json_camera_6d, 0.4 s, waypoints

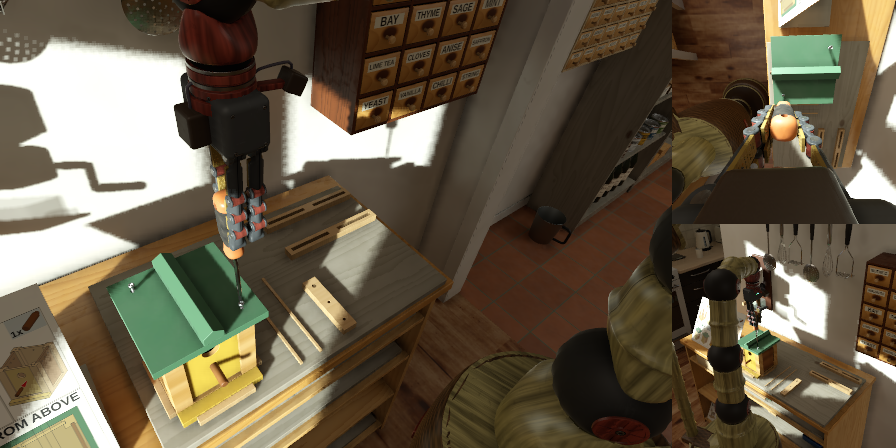R -124 -4 539, -8 73 67, -64 -56 53, 31. Base. Camera 739, 10 -73 -67
{"arm": {"position": [-0.124, -0.004, 0.539], "rotation": [-0.764, 0.389, -0.515, -0.640, -0.558, 0.529], "gripper": 0.031}, "base": [0.000, 0.000, 0.000]}

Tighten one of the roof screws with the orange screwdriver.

{"arm": {"position": [-0.126, -0.005, 0.539], "rotation": [0.000, 0.681, -0.732, -0.996, -0.069, -0.063], "gripper": 0.000}, "base": [0.000, 0.000, 0.000]}
